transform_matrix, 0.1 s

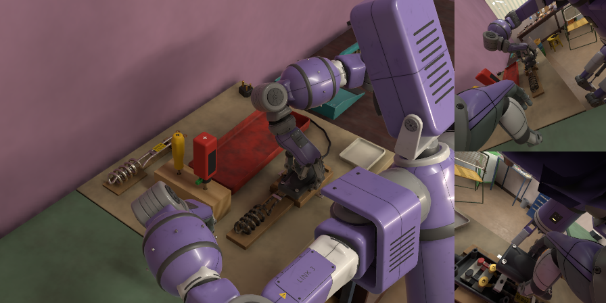R 375 7 939, 0 0 -100, -98 -18 0, 55, tips 15 12 124, 24 81 125, 6 81 125, -10 42 56. L 330 361 981, 0 0 -100, -35 94 0, 56, tips 15 -11 125, 21 -82 125, 4 -82 125, -13 -83 121. Base. Camera -335 856 1926, 58 -50 -64, -64 -77 2
right matrix: 0.183 -0.983 -0.004 0.375 -0.983 -0.183 -0.002 0.007 0.001 0.005 -1.000 0.939; gripper: 0.055; thumb: 0.015 0.012 0.124; index: 0.024 0.081 0.125; middle: 0.006 0.081 0.125; ring: -0.010 0.042 0.056
left matrix: -0.935 -0.354 0.005 0.330 -0.354 0.935 -0.002 0.361 -0.004 -0.004 -1.000 0.981; gripper: 0.056; thumb: 0.015 -0.011 0.125; index: 0.021 -0.082 0.125; middle: 0.004 -0.082 0.125; ring: -0.013 -0.083 0.121
base: 0.000 0.000 0.000

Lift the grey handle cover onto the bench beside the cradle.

right matrix: 0.183 -0.983 -0.007 0.344 -0.983 -0.183 0.002 0.046 -0.003 0.007 -1.000 0.939; gripper: 0.040; thumb: 0.016 0.033 0.121; index: 0.023 0.070 0.124; middle: 0.006 0.069 0.123
left matrix: -0.935 -0.354 0.006 0.330 -0.354 0.935 -0.003 0.361 -0.004 -0.004 -1.000 0.981; gripper: 0.057; thumb: 0.015 -0.010 0.125; middle: 0.004 -0.083 0.125; ring: -0.012 -0.084 0.121
